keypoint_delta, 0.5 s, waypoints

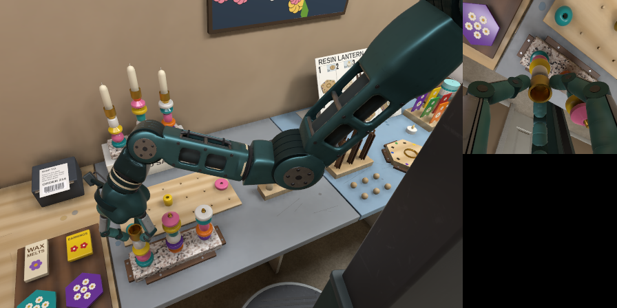R -194 573 362, 1 100 1, 87 -1 50, 29, tips 0 -23 152, 20 12 152, -20 11 152. Base. Camera 730, 2 68 73, 100 -3 0

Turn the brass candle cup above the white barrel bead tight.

R500501500547499473448499530t500500500i500500500m499500500
